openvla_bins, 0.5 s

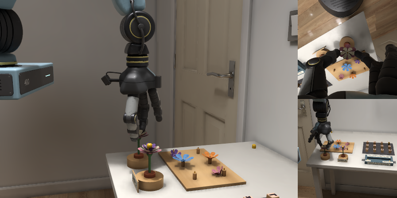R -29 85 823, 1 98 20, 28 -20 94, 42, tips 0 -33 176, 30 114 165, 0 32 178, -30 114 165. Camera 329, 0 -99 -17

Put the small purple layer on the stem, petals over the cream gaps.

128 128 128 128 128 128 85 128 125 128 128 128 128 128 132 128 128 128 128
